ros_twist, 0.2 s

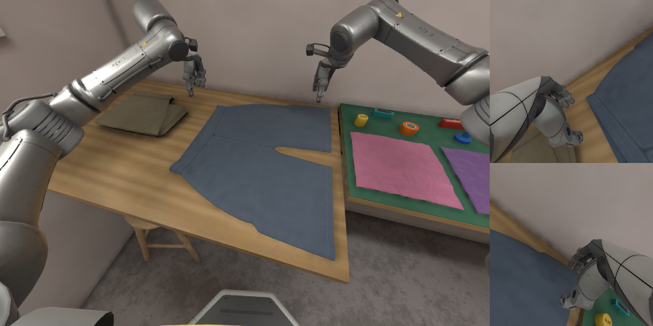R 781 -226 903, -1 0 -100, 98 -18 -1, 59, tips 12 13 134, 25 88 135, 6 88 135, -11 89 131. L 763 206 921, -1 0 -100, -98 18 1, 59, tips 12 -13 134, 25 -89 135, 6 -89 135, -11 -89 131. Base. Head 3 48. Camera 136 4 1226, 67 3 -74, 5 -100 0

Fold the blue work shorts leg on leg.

right_twist: {linear: {x: 0.055, y: -0.078, z: -0.042}, angular: {x: 0.01, y: -0.01, z: -0.07}}
right_gripper: {position: 0.059}
right_thumb: {thumb_x: 0.000, thumb_y: 0.000, thumb_z: 0.000}
right_index: {index_x: 0.000, index_y: 0.000, index_z: 0.000}
right_middle: {middle_x: 0.000, middle_y: 0.000, middle_z: 0.000}
right_ring: {ring_x: 0.000, ring_y: 0.000, ring_z: 0.000}
left_twist: {linear: {x: 0.093, y: -0.095, z: -0.064}, angular: {x: 0.00, y: 0.00, z: -0.08}}
left_gripper: {position: 0.059}
left_thumb: {thumb_x: 0.000, thumb_y: 0.000, thumb_z: 0.000}
left_index: {index_x: 0.000, index_y: 0.000, index_z: 0.000}
left_middle: {middle_x: 0.000, middle_y: 0.000, middle_z: 0.000}
left_ring: {ring_x: 0.000, ring_y: 0.000, ring_z: 0.000}
cmd_vel: {linear: {x: 0.000, y: 0.000}, angular: {z: 0.00}}
head: {pan: 0.00, tilt: 0.00}
